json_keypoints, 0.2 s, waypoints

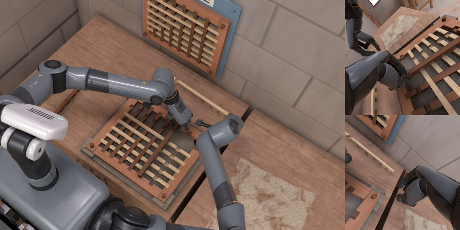R 618 -228 969, 0 0 -100, 100 2 0, 17, tips 17 30 123, 25 63 124, 6 64 124, -13 40 66. L 543 -61 937, -1 10 -100, -3 100 10, 7, tips 16 -35 123, 25 -59 125, 6 -59 124, -14 -43 56. Base. Camera -75 -387 2264, 43 24 -87, 59 -81 7
{"right": {"points": [617.4, -227.7, 1089.1, 599.1, -228.0, 969.1, 636.3, -227.2, 969.2], "thumb": [17.0, 29.9, 123.2], "index": [25.0, 63.4, 124.1], "middle": [5.6, 63.6, 124.2], "ring": [-13.1, 40.4, 66.4]}, "left": {"points": [544.7, -72.1, 1056.2, 543.1, -47.0, 938.1, 543.9, -74.2, 935.5], "thumb": [16.4, -35.1, 122.5], "index": [24.6, -59.1, 124.6], "middle": [5.6, -59.0, 123.8], "ring": [-13.5, -42.5, 56.1]}, "base": [0.0, 0.0, 0.000]}

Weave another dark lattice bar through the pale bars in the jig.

{"right": {"points": [617.5, -227.4, 1089.1, 599.1, -227.7, 969.1, 636.4, -226.9, 969.2], "thumb": [17.1, 29.5, 122.9], "index": [24.8, 63.5, 124.1], "middle": [5.6, 63.4, 124.2], "ring": [-13.2, 40.4, 66.5]}, "left": {"points": [545.7, -70.2, 1046.0, 543.9, -48.8, 927.6, 544.2, -68.7, 925.6], "thumb": [21.7, -70.2, 104.2], "index": [22.6, -39.8, 116.3], "middle": [5.6, -41.8, 114.8], "ring": [-13.4, -42.6, 56.0]}}
